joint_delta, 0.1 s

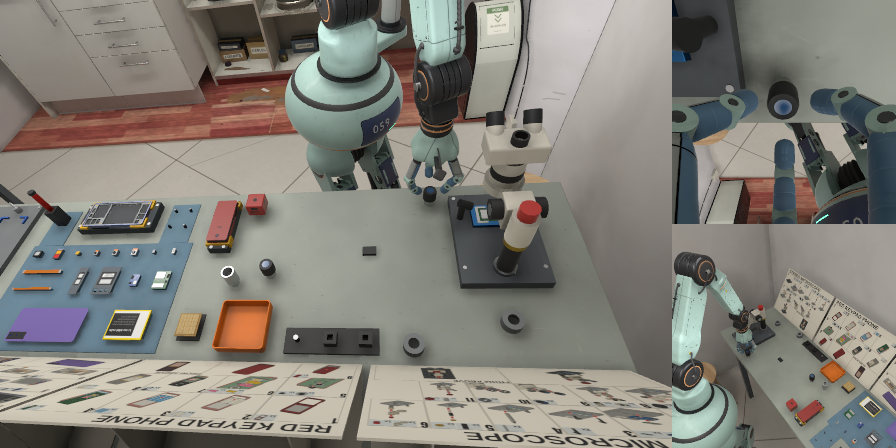R joints 18 27 130 5 18 143, 342 -114 891, 0 0 -100, -97 -25 0, 46, tips 0 -31 147, 27 16 147, -26 16 146. Torso joints 311. Base. Camera 682 -597 1514, -52 33 -79, 67 74 -13

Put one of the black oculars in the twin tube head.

R497527500508472494501t500500500i500500500m500500500 B500500500
